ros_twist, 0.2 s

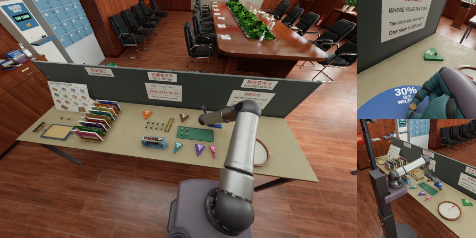R 687 -38 943, 43 1 -90, 29 -95 12, 2, tips 15 35 124, 16 57 126, 6 45 63, -10 43 56, -22 42 51. Base. Head 8 51. Camera 19 165 1756, 62 9 -78, 14 -99 0

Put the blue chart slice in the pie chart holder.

twist: {linear: {x: -0.077, y: -0.221, z: 0.039}, angular: {x: -0.02, y: 0.00, z: -0.21}}
gripper: {position: 0.000}
thumb: {thumb_x: 0.000, thumb_y: 0.000, thumb_z: 0.000}
index: {index_x: 0.000, index_y: 0.000, index_z: 0.000}
middle: {middle_x: 0.000, middle_y: 0.000, middle_z: 0.000}
ring: {ring_x: 0.000, ring_y: 0.000, ring_z: 0.000}
little: {little_x: 0.000, little_y: 0.000, little_z: 0.000}
cmd_vel: {linear: {x: 0.000, y: 0.000}, angular: {z: 0.00}}
head: {pan: 0.00, tilt: 0.00}
